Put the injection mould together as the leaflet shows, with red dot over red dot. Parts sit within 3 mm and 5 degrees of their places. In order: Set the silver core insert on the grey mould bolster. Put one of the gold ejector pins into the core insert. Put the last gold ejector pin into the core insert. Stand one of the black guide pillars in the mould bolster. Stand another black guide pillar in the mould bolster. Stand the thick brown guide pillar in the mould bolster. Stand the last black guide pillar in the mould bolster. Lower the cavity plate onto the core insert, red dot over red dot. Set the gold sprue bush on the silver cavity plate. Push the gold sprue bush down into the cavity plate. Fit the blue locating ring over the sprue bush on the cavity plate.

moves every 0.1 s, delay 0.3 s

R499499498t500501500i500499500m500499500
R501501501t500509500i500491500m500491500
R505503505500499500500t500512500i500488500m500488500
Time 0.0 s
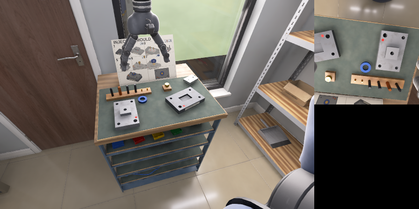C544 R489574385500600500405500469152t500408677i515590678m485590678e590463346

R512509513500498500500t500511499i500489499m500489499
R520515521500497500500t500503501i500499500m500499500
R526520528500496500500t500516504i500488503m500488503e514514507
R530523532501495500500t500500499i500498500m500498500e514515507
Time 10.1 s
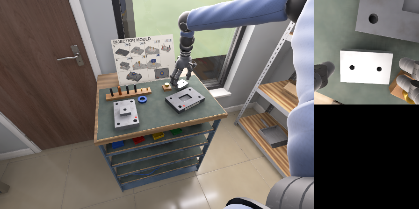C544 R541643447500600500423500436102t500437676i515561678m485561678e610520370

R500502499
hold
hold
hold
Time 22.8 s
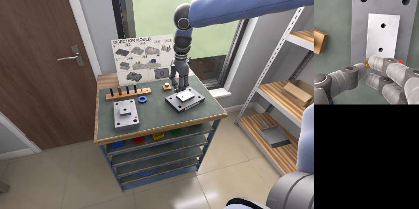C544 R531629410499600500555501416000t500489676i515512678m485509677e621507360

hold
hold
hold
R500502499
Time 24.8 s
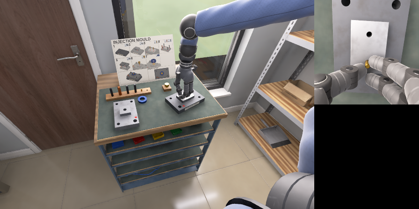C544 R536637408500600499554500416001t500488676i515513678m485509677e624511359

R479475506e483486505
R466477511e469485512
R456482515e459488517
R450488517e454492519
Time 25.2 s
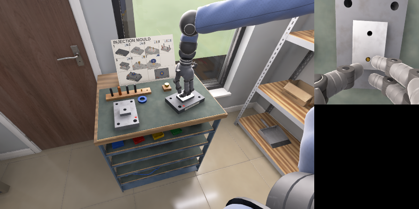C544 R534632409500600500554500416011t500483676i515517678m485515677e624509359

R449492518
R449493517
R451495517
R450496517
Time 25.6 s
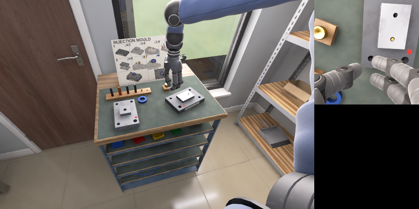C544 R516625416500600499554499416013t500482676i515518678m485517678e603503367

R449497517e450502514
R451500516e451503512
R454501516
R463506512
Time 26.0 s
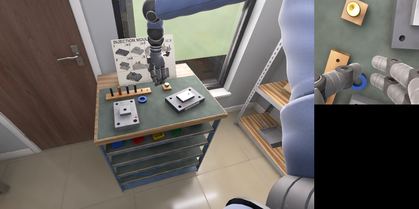C544 R495624424500600499554499416013t500481676i515518678m485517678e582503373

R473508508
R486509504
R495508501
R500504499
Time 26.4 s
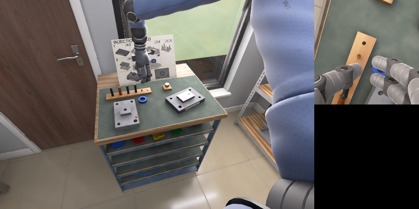C544 R478626430501600499554499416013t500481676i515518678m485517678e566505377

hold
hold
hold
R499503499
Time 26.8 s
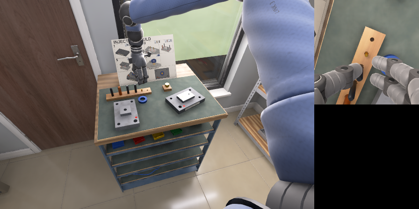C544 R476629431500600499554499416013t500481676i515518678m485517678e565507378

R499510500500499500500
R500519500
R500526499
R500527498
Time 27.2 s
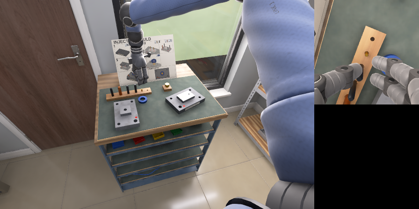C544 R475631431500600499554499416013t500481676i515518678m485517678e565508378

R499523498e496515505
R499516498e497510503
R499509498
R500503499
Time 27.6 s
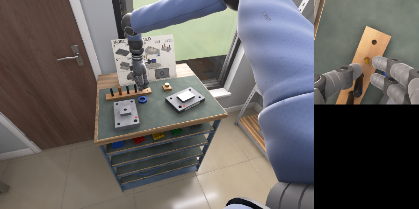C544 R476642431500600499555499416013t500481676i515518678m485517678e564514380

hold
hold
hold
hold
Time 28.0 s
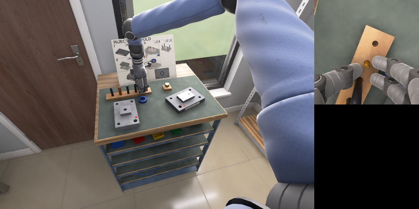C544 R476645431500600499555499416013t500481676i515518678m485517678e563515381

R499499498
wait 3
Rt500505500i500494500m500495500
hold
Rt500505500i500494500m500494500
Rt500505500i500494500m500494500
Rt500505500i500494500m500494500
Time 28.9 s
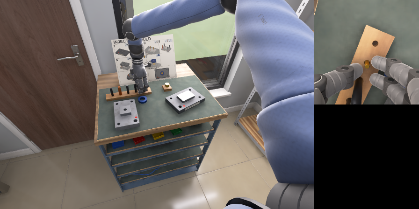C544 R475645431500600499555499416007t500485677i515514679m485514678e563515381

Rt500501500i500498499m500499500
Rt500501499i500498498m500500499
hold
hold
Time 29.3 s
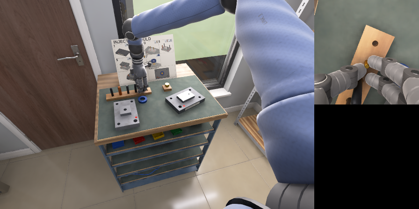C544 R475645431500600499555499416000t500488677i515511679m485508678e563515381

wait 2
R500491499t500502499i500497499
R501484498m500499500
R509476496i500496499
R520472494t500502499
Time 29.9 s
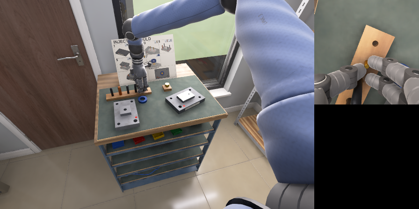C544 R475645431500600499555499416000t500488676i515511678m485509677e563515380

R536474491
R547480488
R555486486e550491487
R556489486e551493485
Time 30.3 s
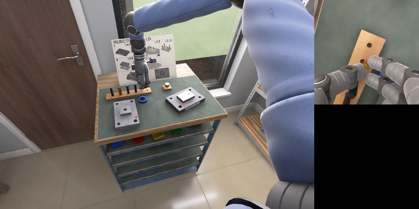C544 R481635430500600500555500416000t500488676i515511678m485508677e573509377

R555492485e550496484
R555494485
R555494486
R557496486
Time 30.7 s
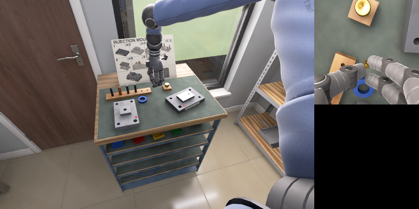C544 R504630424499600500555500416000t500488676i515511678m485508677e595505371

R555497486e546504479
R553499486e544505478
R545501488e539507480
R536505490500500499500e529510486
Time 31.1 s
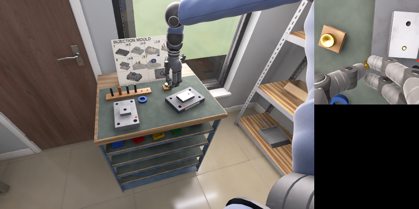C544 R527628419499600500555500416000t500488676i515511678m485508677e617506362

R522508494e517509493
R509509496e506507499
R501506498
hold
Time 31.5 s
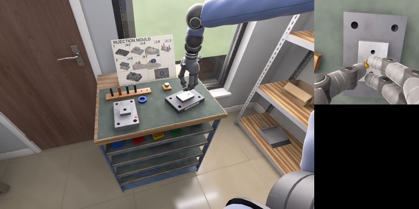C544 R545630415499600500555500416000t500488676i515511678m485508677e630509355

hold
hold
R500501498
R500504498
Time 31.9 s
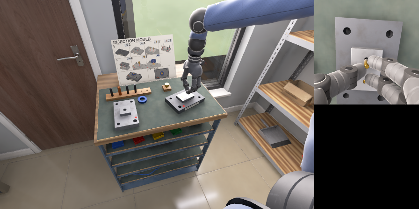C544 R546633414500600500555500416000t500488676i515511678m485508677e630510355

R499506499
R498506499
R498506499
R498505499
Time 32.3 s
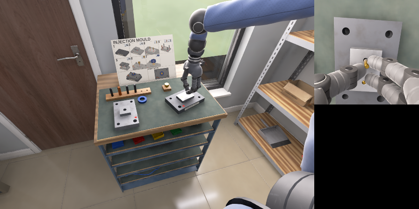C544 R546634414500600500555500416000t500488676i515511678m485508677e630511356

hold
R499500499
hold
hold
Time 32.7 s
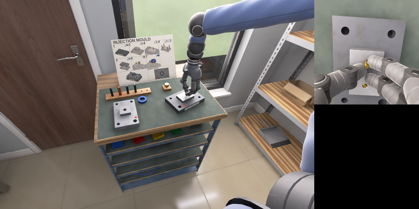C544 R546637414500600500555500416000t500488676i515511678m485508677e629512357

R500498499i500497499
R500497499t500501500i500499500
Rt500499500i500501500m500501500
R499497498t500498500i500502500m500503500
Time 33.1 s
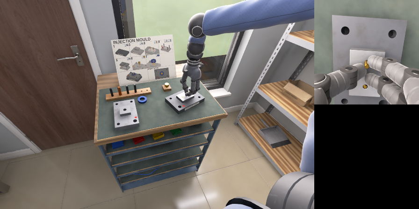C544 R546638414500600500555500416000t500488676i515511678m485508677e629512357

R499492498t500496500i500503500m500504500
R497486499t500495500i500504500m500505500
R488479501t500491500i500509499m500511500
R475476504t500493500e480488508
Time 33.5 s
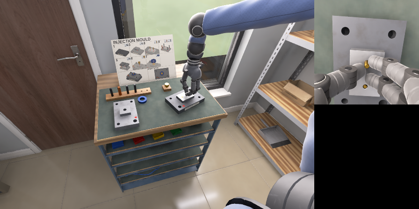C544 R546637414500600500555500416002t500487676i515512679m485509677e630512356

R460478507m500507501e467485514
R451483509e459488519
R445488510e455491521
R445491510m500501500e454495521
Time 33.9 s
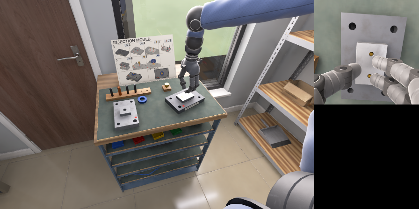C544 R539629416500600500555500416019t500478676i515520678m485519677e622506359

R445494510e453498520
R445495510e452499518
R444496510e451500517
R445497510e451502515
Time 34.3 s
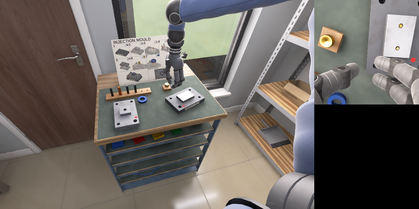C544 R518625420501600499555499416022t500477676i515522678m485521678e602503367

R444497510e450503514
R446499509e450505512
R446499510
R450502509
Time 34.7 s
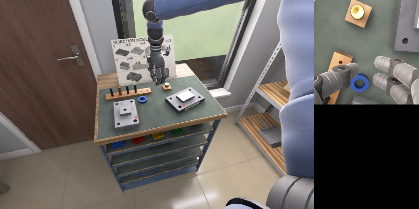C544 R495624425501600499555499416022t500477676i515522678m485522678e581502373

R459505507
R469507505
R483509502
R494508500
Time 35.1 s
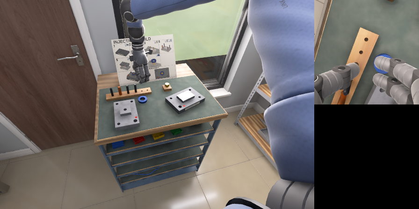C544 R473625430501600499555499416022t500477676i515522678m485522678e561504377

R499505498
R500501498
hold
hold
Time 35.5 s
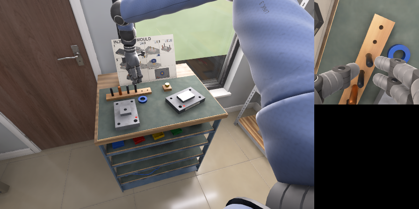C544 R467628431501600499555499416022t500477676i515522678m485522678e557507378

R499504499500501500500t500505500i500496500m500495500
R499511499
R500520499i500496500m500495500
R500523499t500505500i500496500m500495500e496514505
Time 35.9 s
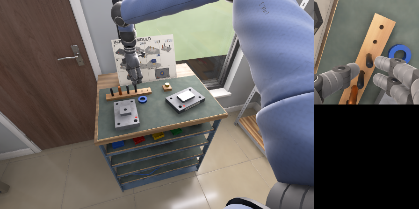C544 R467629431500600500554500416020t500478676i515521678m485521678e557508378

R500520499i500496500m500495500
R499513498t500504500i500496500m500495500
R499505498t500505500i500496500m500495500
Ri500496500m500495500
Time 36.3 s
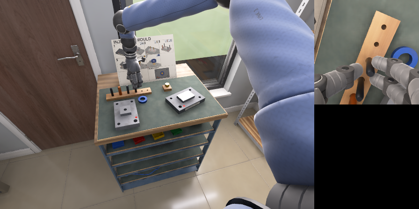C544 R467639431500600499554499416008t500485676i515516678m485514678e556512380

Rt500502500i500496500m500495500
Rt500499500i500495500
Ri500494500
Rt500503499i500499499m500498499
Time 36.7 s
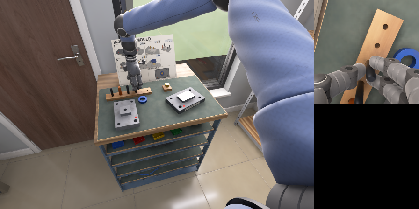C544 R467640431500600500554500416001t500488677i515513678m485509679e556513380

Rt500505499i500499499m500498499
Rm500497499
Ri500498499
R499497499
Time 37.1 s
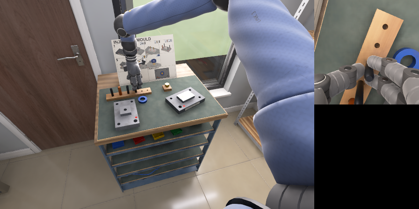C544 R467640431500600500554500416000t500487677i515511678m485508678e556513380

R499492499
R501485499
R509477498
R520474498
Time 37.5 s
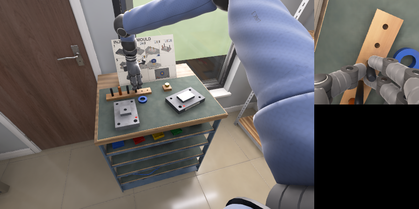C544 R467639431500600500554500416000t500489677i515512679m485506678e556513380

R537477499
R550483500
R557489500e547493491
R557492500e545494490
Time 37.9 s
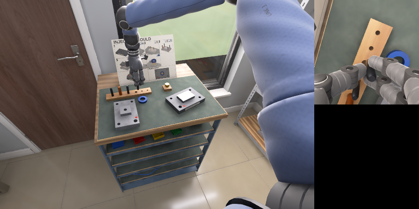C544 R476630431500600500554500416000t500489677i515512678m485506678e565508378

R557494500e545498490
R556495500e545501489
R557498499e544502488
R558498499e543502486
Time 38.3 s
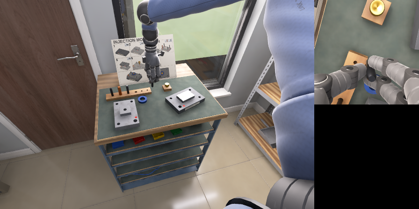C544 R496627431500600500554500416000t500489677i515512678m485506678e581505374

R558498500e542505486
R558500499e541506485
R556501499e539506484
R554502499e536507484
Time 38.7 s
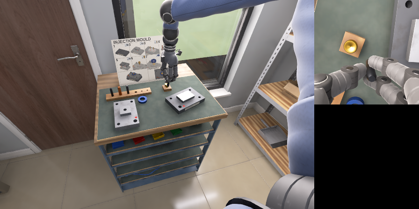C544 R524627432500600500554500416000t500489677i515512678m485506678e605505367

R547504500e530509487
R537507499e523509491
R522508499
R509508499
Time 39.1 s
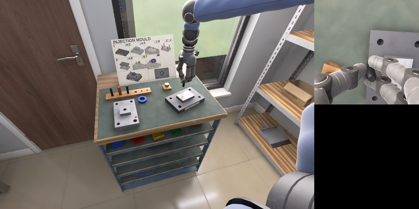C544 R546629432500600500554500416000t500489677i515512678m485506678e621507360

R502505499
hold
hold
hold
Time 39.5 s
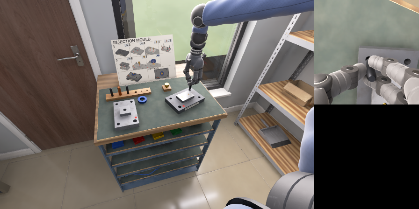C544 R552633432500600500554500416000t500489677i515512678m485506678e624510359

R499502499
R498506499e501513504
R498510499e502519506
R499511499e503519505
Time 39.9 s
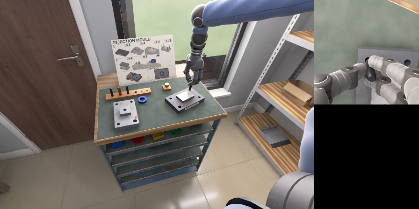C544 R552633432500600500554500416000t500489677i515512678m485506678e624510359

R499510500
R498508499
R498503499
hold
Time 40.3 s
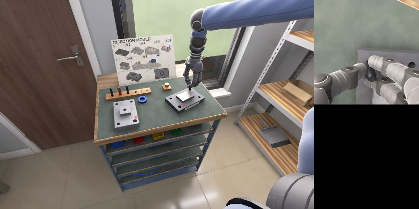C544 R552638432500600499554499416000t500489677i515512678m485506678e625515360

R499498499
hold
Rt500503499i500497499
Rt500500499i500500499m500503500
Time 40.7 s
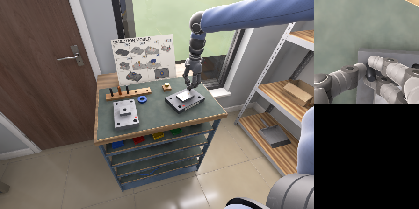C544 R552640432500600500554499416000t500489677i515512678m485506678e625516361

Rt500493499i500506499m500510500
R500497499t500488500i500509500m500515501
R500496499i500509500m500514500
R499491498m500509500
R499484498m500504500
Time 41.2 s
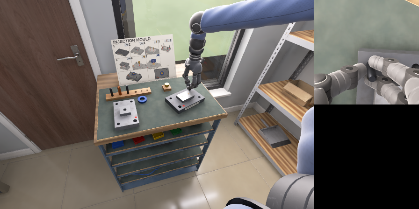C544 R552640432500600500554500416005t500486676i515515678m485511678e625516361

R499473498i500501500m500501500
R497464498
R484463498e488483501
R469468498e478483507
